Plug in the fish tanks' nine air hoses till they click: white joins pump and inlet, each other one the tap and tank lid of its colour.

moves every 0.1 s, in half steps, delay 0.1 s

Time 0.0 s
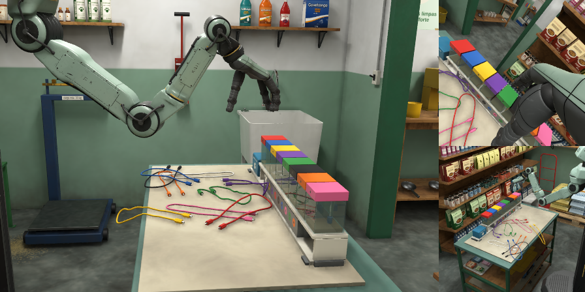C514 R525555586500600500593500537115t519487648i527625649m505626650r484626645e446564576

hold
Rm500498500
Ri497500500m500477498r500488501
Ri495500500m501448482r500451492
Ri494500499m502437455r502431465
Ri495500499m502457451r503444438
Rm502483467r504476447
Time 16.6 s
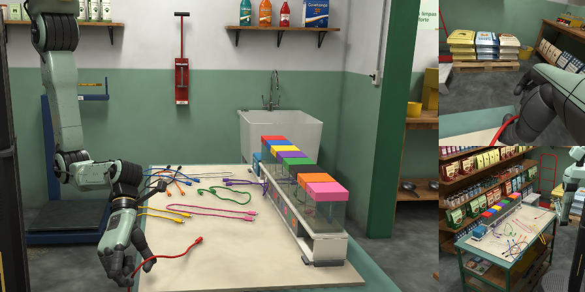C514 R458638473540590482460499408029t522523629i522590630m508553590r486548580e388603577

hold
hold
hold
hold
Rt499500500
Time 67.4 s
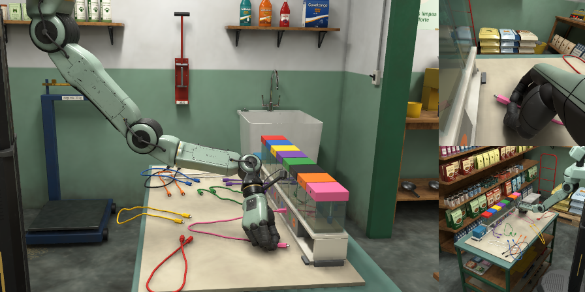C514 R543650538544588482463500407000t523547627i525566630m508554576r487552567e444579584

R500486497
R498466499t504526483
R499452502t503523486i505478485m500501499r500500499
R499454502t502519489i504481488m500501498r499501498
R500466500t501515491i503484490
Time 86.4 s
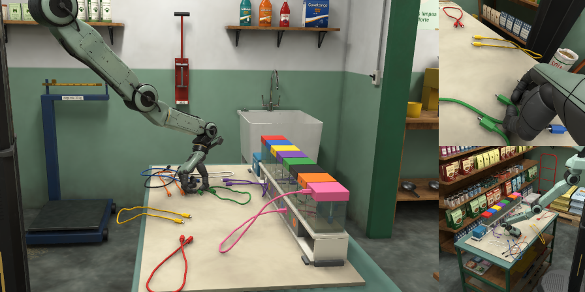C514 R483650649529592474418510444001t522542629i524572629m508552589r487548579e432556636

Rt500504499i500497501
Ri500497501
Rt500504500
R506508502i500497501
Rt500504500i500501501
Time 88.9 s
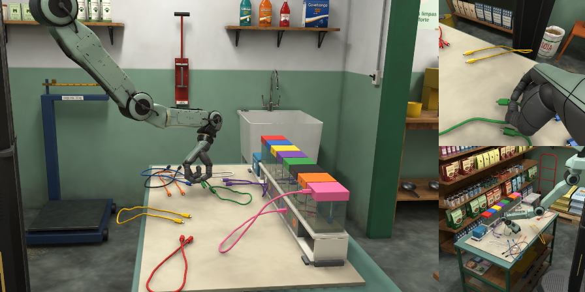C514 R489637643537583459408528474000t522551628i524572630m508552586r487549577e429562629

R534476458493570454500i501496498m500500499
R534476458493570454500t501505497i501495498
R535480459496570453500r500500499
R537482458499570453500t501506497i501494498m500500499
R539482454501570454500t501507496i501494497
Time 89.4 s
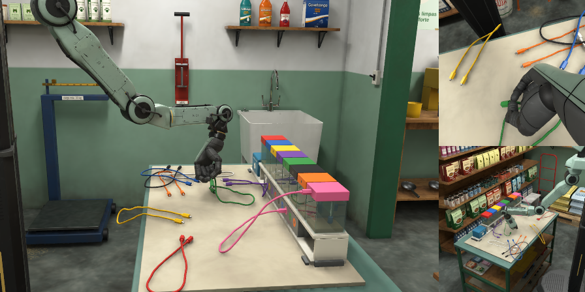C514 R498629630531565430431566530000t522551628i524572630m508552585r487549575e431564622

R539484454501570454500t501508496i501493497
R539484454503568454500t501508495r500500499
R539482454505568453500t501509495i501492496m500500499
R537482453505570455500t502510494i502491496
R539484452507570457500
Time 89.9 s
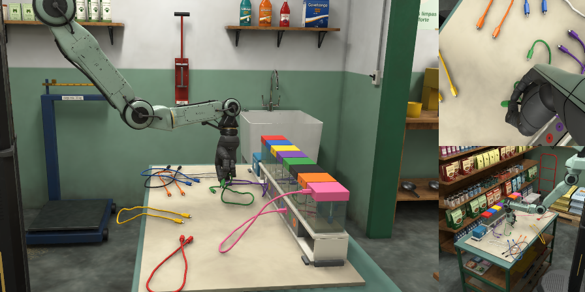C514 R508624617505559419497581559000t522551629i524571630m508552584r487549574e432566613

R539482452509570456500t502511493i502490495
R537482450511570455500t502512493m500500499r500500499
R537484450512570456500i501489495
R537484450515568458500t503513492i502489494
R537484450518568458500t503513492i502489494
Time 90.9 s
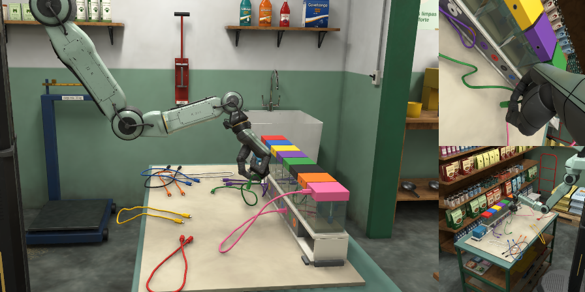C514 R528617591477592468597523497000t522552629i525570630m508553582r487550573e428572597

R531496455534566461500i502486493
R528502456536566462500t504516490i503486492m500500499
R524510458537566466500t504517489i503485491r500500499
R523520459541566468500i503484491
R518534461541566471500t504518489
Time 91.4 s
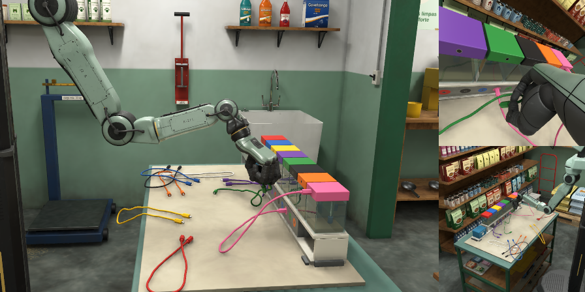C514 R537618581504599510580503441000t521552629i524570630m508553581r487550572e423575590

R516542464541564474500t503518488i502483490m500501499
R511552468542564477500i498485491
R505562468543564481500t504515490
R502568468542562483500t506516490i503485492r500500499
R503558474534552486500t507517489i503485491
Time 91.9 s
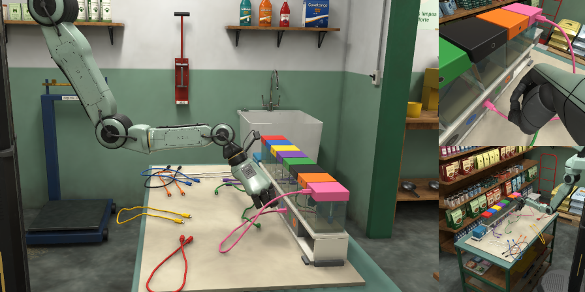C514 R542632572540585535534522409000t519556627i525567629m508553580r487550571e420576586

R502530488516526493500t506514489i503484490
R501504498504506498500t506514489i503483490m500500499
Rt506515488
Rt505513490i502486491m500500497r500501498
R500500500500500500500t505510493i502490494r500501497
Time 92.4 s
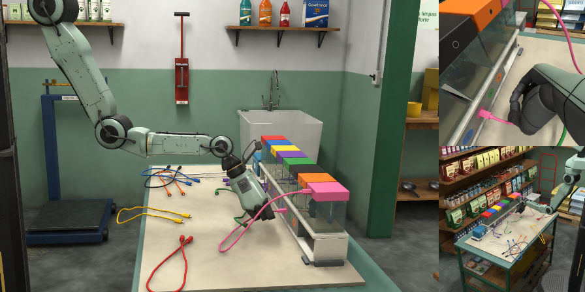C514 R543637570550578537519532407000t519554627i525565629m508553579r487550570e419576585

R493500499t505506494i502493495m500500499r500500499
R478500498t504496498i501501499m500499505r500498505
R462492513492484504500t502485501i499509501m500501509r500499506
R446482539477464510500t501484502i498512503m500501509r500499507
R442478566469446513500t500488502i498508502m500500507r500499507
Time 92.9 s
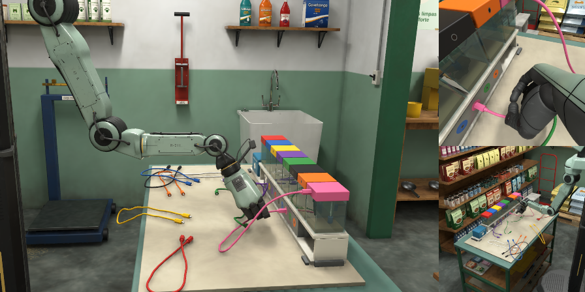C514 R537636572545581538526528408000t521544627i525571629m508554584r487549574e415578586

R443484590465434515500t500496501
R443494606466428514500
R442504615467426512500t501501500i500499500
R440508616470426509500
R436510618471426507500
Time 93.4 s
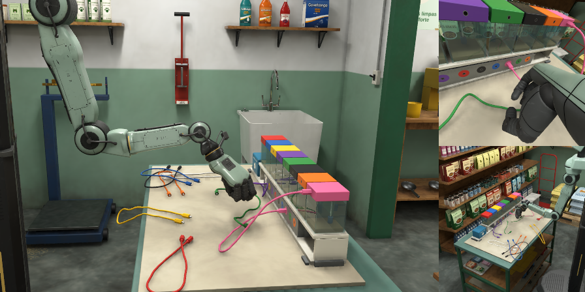C514 R519634598513596526576507436008t522537628i524575630m508553589r487548580e401583591

R435512620472426506500t500501500i500499500
R435514620473426504500
R442516607479434501500i500499500
R449518592484444500500
R464520564490460500500
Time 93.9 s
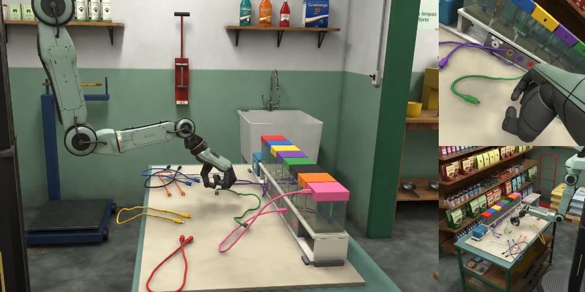C514 R501638628500600503600500495006t522538628i524574630m508553589r487548580e390585594

R481524531497480500500
R494520511502492501500
R499510502502498501500
hold
hold
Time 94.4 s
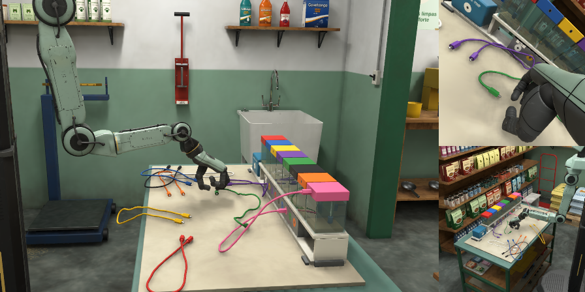C514 R497642634500600500600500509006t522538628i524574630m508553589r487548580e388585594

R505500529
R511504557500502500500
R514514565
R512522561
R508526547
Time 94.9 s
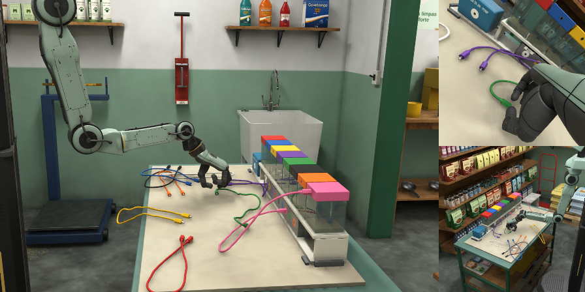C514 R499644645500600500600500508006t522538628i524574630m508553589r487548580e393584597

R505528529
R502526514
R500520503
R500512500
hold
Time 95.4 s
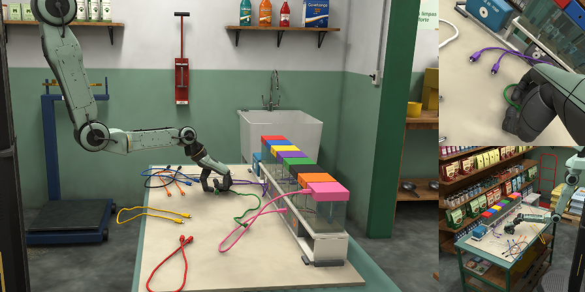C514 R501650651500600500600500508005t522538628i524573629m508553589r487548580e397583601

Rt501502499i500499500r500500499
Rt501506498i501495499m500499497r500500497
Rt502511496i502490496m500500496r500500496
R496504499t502518491i503482491m500500496r500500496
Rt503523487i504479487m500500496r500500497
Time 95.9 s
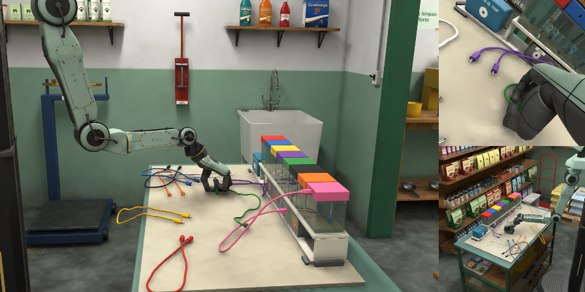C514 R501651651500600500600500508000t524546625i526567627m508553586r487548576e397583601

Rt502522487i502480488m500500496r500500497
R500498500t501519490i500484492m500500496r500500497
Rt501516492i502486493m500500496r500501497
Rt501513493i502488495m500500496r500501497
Rt501511495i502490496m500500497r500501497
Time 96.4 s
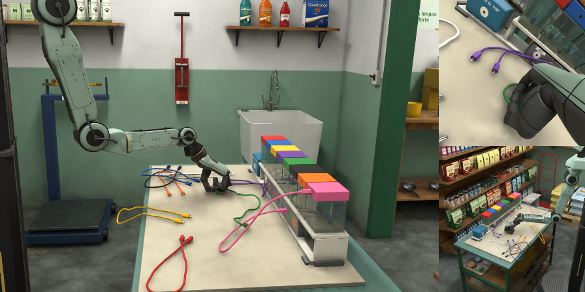C514 R500651651500600500600500508000t523548627i525564628m508553579r487549571e397583601

Rm500500497r500501497
Rt501515492i502487493m500501498
Rt501518490i500485491r499502499
Rt501520487i501482489
Rt503523485i504480487
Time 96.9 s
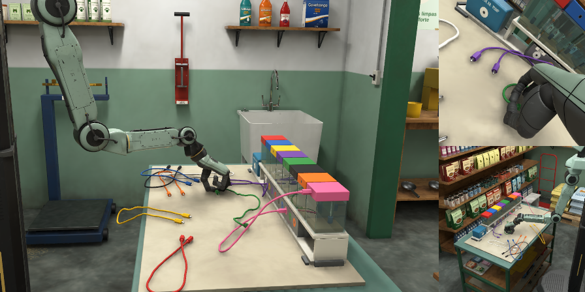C514 R500650651500600500600500508000t523548628i526564629m508554576r486551568e397583601

Rt503525483i504478485
Rt504526482i505477484
R501496498
R501486498500502500500
R501476498t504525483i505478485
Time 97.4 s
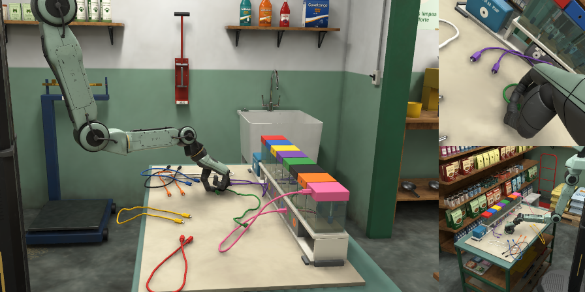C514 R500650651500600500600500508000t523548628i525563629m508554576r486552568e397583601

R501468496500504500500t503522486i504481488m500501499r500501498
R508448481501520506500t502518489i503484491m500501497r500501497
R516424461502540510500t501515492i502488494
R521408445502558510500m500500499r501500500
R523402433502572510500t501518489i502485491m500500502r500500501
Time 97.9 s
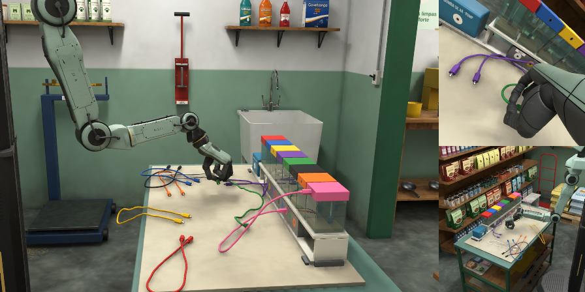C514 R502635645496600502599504486000t524547629i527563630m508555573r486552565e398583601

R521406429504580508500t502521486i502482488
R516414428505582504500t503524484i503479486r500500501
R507426434502582497500t504526482i505477484
R500442436496582492500t504528479i505475481
R496488441491576493500
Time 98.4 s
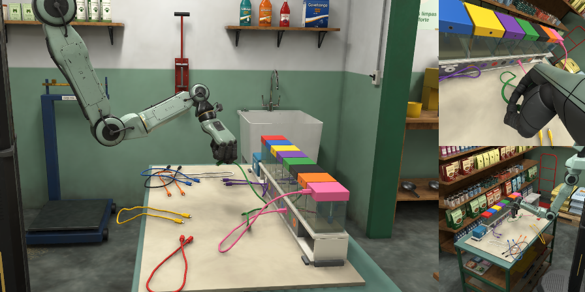C514 R506612626500599510563508422000t523548629i525563630m508555575r486552567e409579605

R494538449487566494500m500499501
R490584461487546500500
R484610475492526504500
R465616482495514506500r500499501
R443608491498508506500
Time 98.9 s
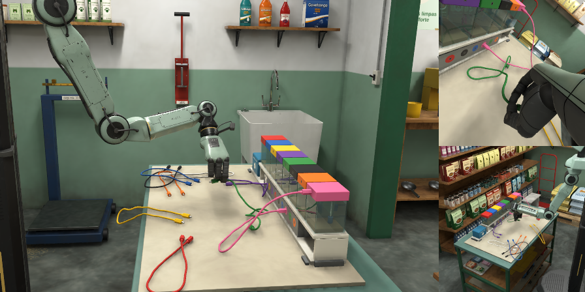C514 R503630615504600501522500402000t523548629i526563630m508554576r486552567e412578607

R418588503501506506500
R400562512
R402538517t504527481i505477483
R413522515499502502500
R440510511t504528479i505475481
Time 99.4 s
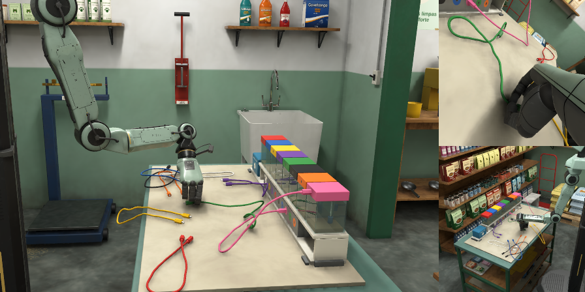C514 R479649617501600500519500402000t523548629i525563630m508554576r486551568e397583602

R467504507
R486502504
R496500502502500501500t504525483i505478485m500501499r500501499
R500500500t503521486i504481488m500501498r500501498
Rt502518489i503485491m500501497r500501498
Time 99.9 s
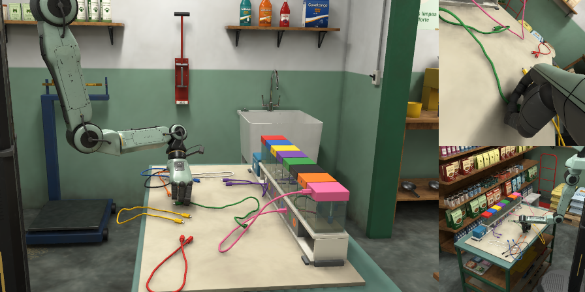C514 R472650618500600500518500402000t523548629i525563630m508554575r486552567e391584599

Rt502515491i503487493
Rt501507495i501495496m500499503r500499502
R502498501t500491499i499512500m500497509r500497509
Rt499480500i497523500m500499510r500496511
R500498500t500478501i497523500m499499511r500499506
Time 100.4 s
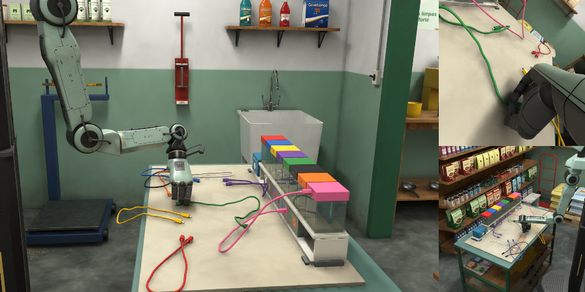C514 R472650618500600500518500402000t522543628i524570630m508552580r486550572e391584599

R498498499t500483502i498516500m499500508r500499506
R500496500t500495499i499504500
Rt500500499i500499500
R500496500
R500490500
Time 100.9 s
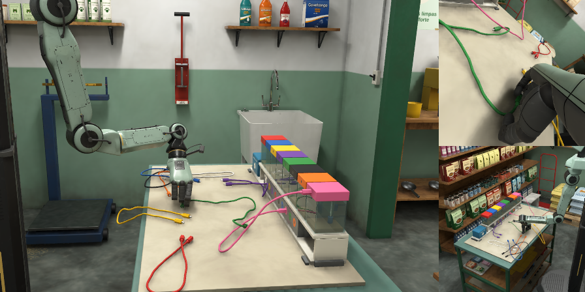C514 R472649618500600500518500402027t522525629i522588630m507552589r486548580e391584599

R500480500
R500470500
R500466500
R498478499
hold
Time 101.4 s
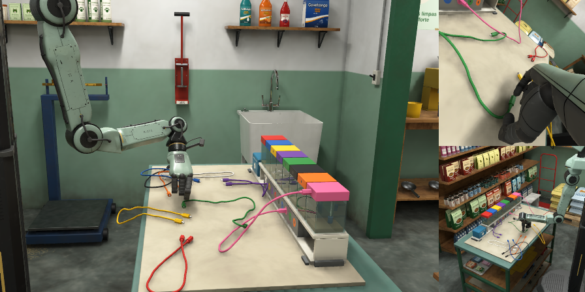C514 R472642618500600500518500402026t522525629i522588630m507552589r486548580e391584599

R500500500
hold
hold
R509494502503486515500t500502500i500498500
R517488504507472529500t500505500i500495500
R525484504511462537500t500508500i501492500
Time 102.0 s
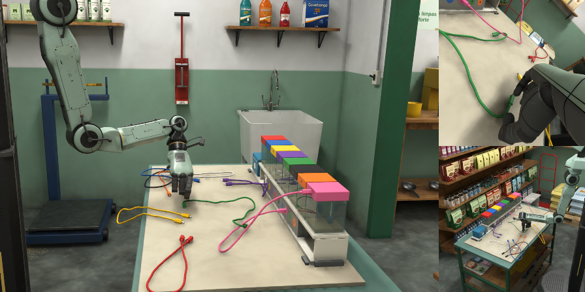C514 R472642618495600501522502403026t522525629i522587630m507552589r486548580e392584600

R526486506515454542500t500510500i501490500
R529484508517448542500t500508500i501493500
R529486508520446542500t500506500i500495500
R528486507524444540500t500497499i500498499
R526488506528440538500t501504497i502489496m500500498r500501498
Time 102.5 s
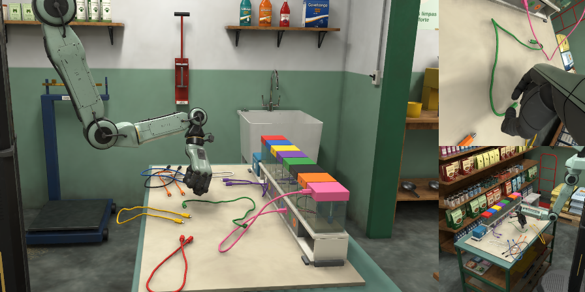C514 R478637620456590504556531423008t522537629i523576630m507552589r486548580e405581603

R526488506531438535500t500497500i500498500m500500501r500501500
R523488506533436532500t500501501r500500501
R521488506536434529500t500502500i500499501m500500501r500499500
R517492504540434524500t501513495i502488495m500500497r500500497
R513494503542432521500t500501501i500501501m501500500r501500500
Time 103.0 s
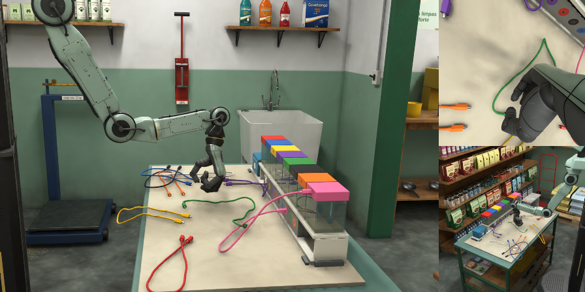C514 R484633622429570492570568479005t522538628i524572630m508552590r486548580e421575603

R507496503545430521500t500498502m500500501r500500501
R503500502547430518500r500500502
R502504501548432513500
R500506500550436512500
R500508497552438508500
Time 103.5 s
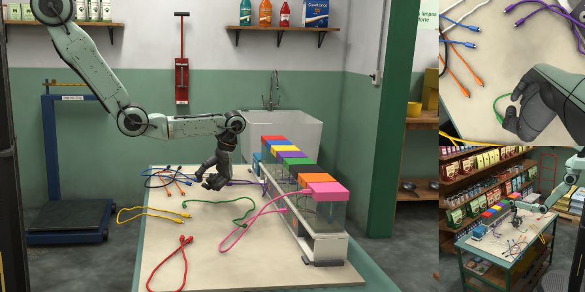C514 R486632622429564471545573552003t523540629i524573631m508552589r487548580e432569601

R501510496556440504500
R499510494556444501500
R498512490557448497500
R498514490557452492500
R496518492557456492500
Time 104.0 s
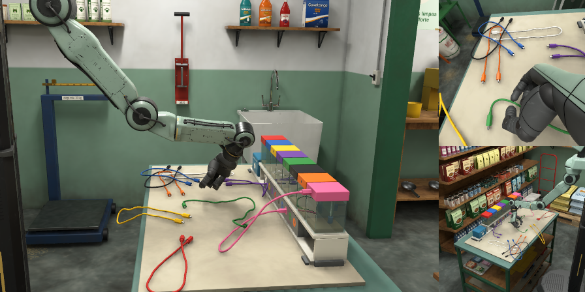C514 R486636620444578472499533594004t523540629i524573631m508552589r487548580e440564597

R498520493545468492500
R501524496526484493500
R501520498511494496500
R499508502503498500500
hold
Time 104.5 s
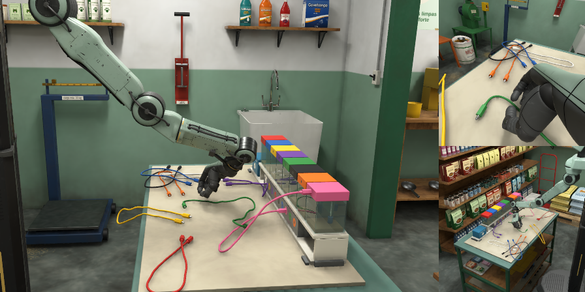C514 R486642620454588488476500597004t523540629i524573631m508552589r487548580e446559593

R500500500
hold
hold
R500492500
R500482500
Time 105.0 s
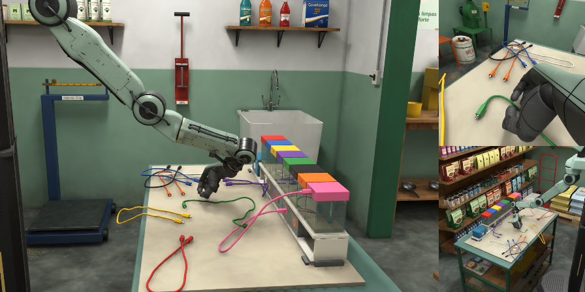C514 R486642620454588488476500597004t523540629i524573631m508552589r487548580e446559593

R499478494498508499500
R496482486495520496500
R492488481491526495500
R491490480489530494500
R490496477491536493500
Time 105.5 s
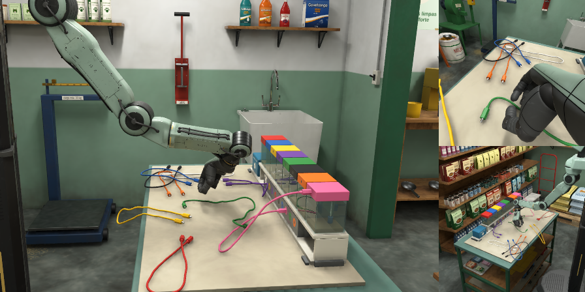C514 R486637617456589491491506599004t523540629i524573631m508552589r487548580e436567591

R487502472490544490500
R485504470490548490500
R482504468492552488500
R481504467491556485500
R479504465493560484500
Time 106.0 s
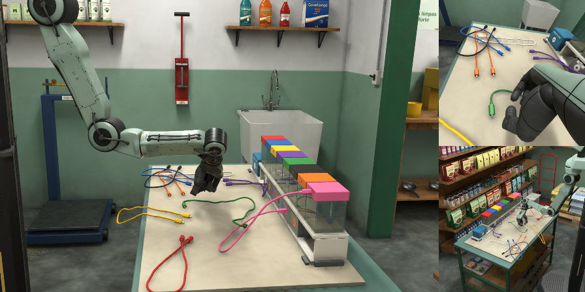C514 R482637609464593502537513592004t523540629i524573631m508552589r487548580e414579587

R476504463495564481500
R473506460496568479500
R471508459498568480500
R475512464499558482500
R483520479500534487500
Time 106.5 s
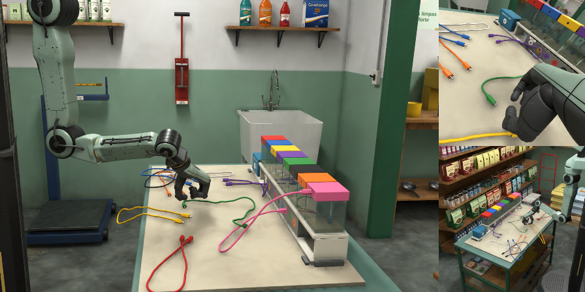C514 R477639599487598515585504552004t523540629i524573631m508552589r487548580e380586589

R493524492499514494500
hold
hold
hold
hold
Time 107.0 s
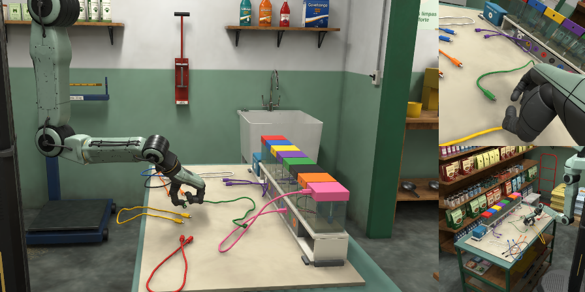C514 R476642597492598516591500542004t523540629i524573631m508552589r487548580e371585591

R492502532500496500500
R486506563498490499500
R482514573498488499500
R483520569500490500500
R486528553500492500500
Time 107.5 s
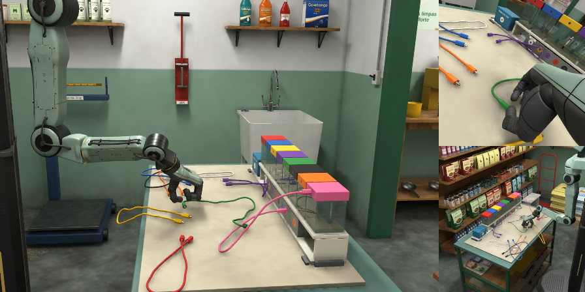C514 R472644610492599514588500548004t523540629i524573631m508552589r487548580e368585591

R491530534
R497528516503498500500
R499522504
R500512500
Rt499500501
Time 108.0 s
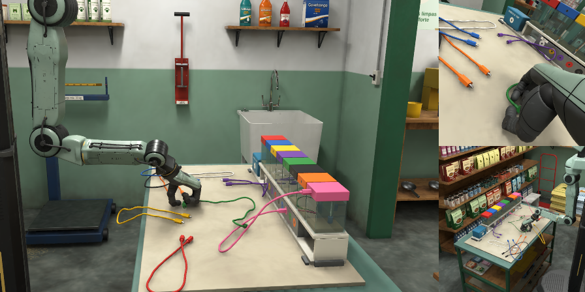C514 R471650617492599515586500551004t523540628i524573630m508552589r487548580e367585590

Ri499501500
R500508500499500502500
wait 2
Ri500500501
R500506500t499504501i500496501
Rt500504501
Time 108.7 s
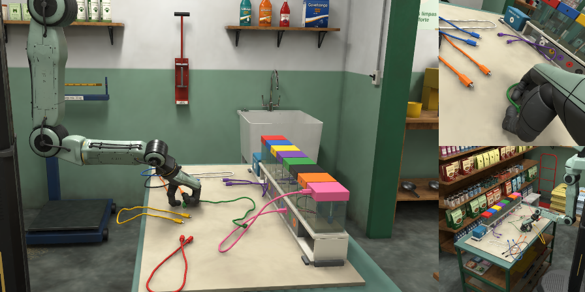C514 R471650617491599514586500551004t522540628i524573630m508552589r487548580e367585590

R500506500i501495500
R498506499t500503500i501495500
Rt500503500i501495500
Ri500495500
Rt500503500i500495500
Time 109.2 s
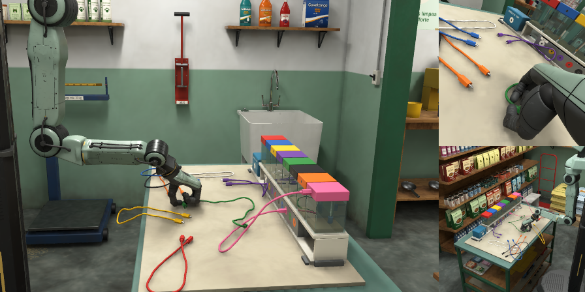C514 R471650617492599515586500551000t522544628i525568631m508552589r487548580e367585590

Rt500504500i500495500
Ri501494499
Rt500505500
Rt500500499i500498499
Rt501511494i502489493m500500499r500500498
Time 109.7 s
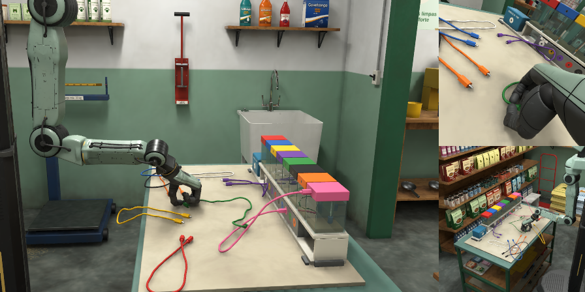C514 R471650617492599515586500551000t522545629i525565632m508552589r487548580e367585590

Rt503521487i504480486m500500496r500500496
R498498499t504528481i506474480
R499488502t504527482i506476482m500500496r500500496
R500476500t504525484i505477484m500500496r500500497
R504464498500496500500t503521487i504481487m500500496r500500497
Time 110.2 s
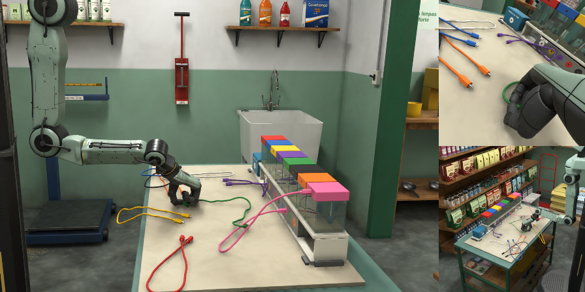C514 R471649617491599514586500551000t523547628i526562629m508552585r487549575e367585590

R519434495500486497500t502518489i503484490m500500496r500501497
R537406492501472496500t502517490i503485491m500500496r500501497
R550390489501456493500t503520488i504482488m500500496r500501497
R554386487501446493500t503524484i504479485r500501497
R549406490500438497500t504527482i505477483m500501498
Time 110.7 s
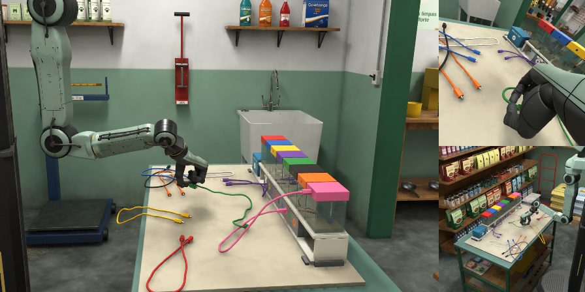C514 R478629615493599513574497568000t523547629i525562630m508552578r487550570e378586590

R538432494498432503500t504528481i506476482r500501498
R527464496498430506500m500502499r499501499
R512518497495430506500
R500564500494430508500
R487592507495434506500
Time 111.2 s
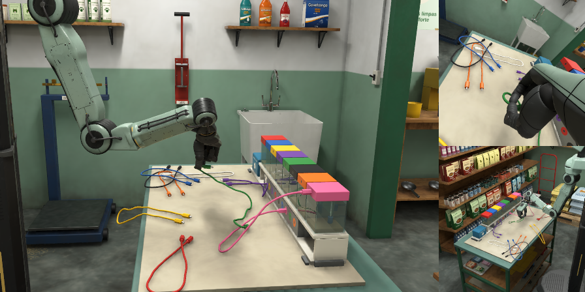C514 R486616613486599504519499598000t523547629i525562630m508554576r486551567e410580587

R479606514499442502500i506475481
R482602532500452500500
R496582556501464498500
R508566570501474498500
R521548583501484498500
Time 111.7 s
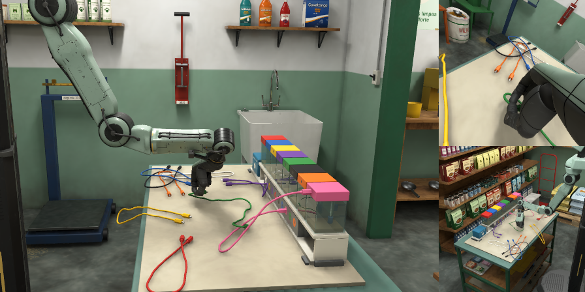C514 R483642620484599494468501595000t523547629i525562630m508554576r486551567e422575592

R528528587501494498500
R523512567
R514504540
R506502518t504526482i505477483
R502502507t504527482
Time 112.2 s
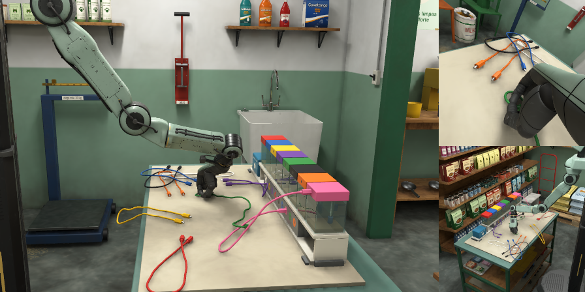C514 R488650638484599493461501592000t523547629i525562629m508554576r486551567e433568600

R500502503500500500500t505528480i506476481
hold
hold
Ri506476482
hold
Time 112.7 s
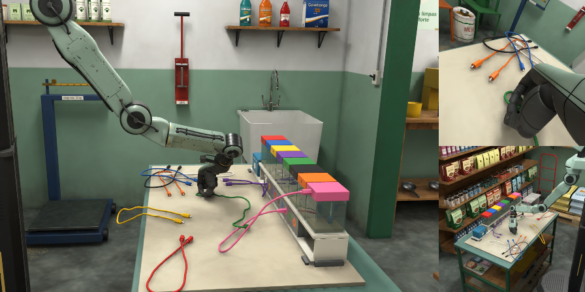C514 R488650639485599493461500592000t523547629i525561629m508554576r486551567e434568601

hold
hold
Rt504525483i505480485m500499501r501500501
R500500500t501509494i501497495m500498504r501498505
Rt499487500i497518501m500500507r500500508
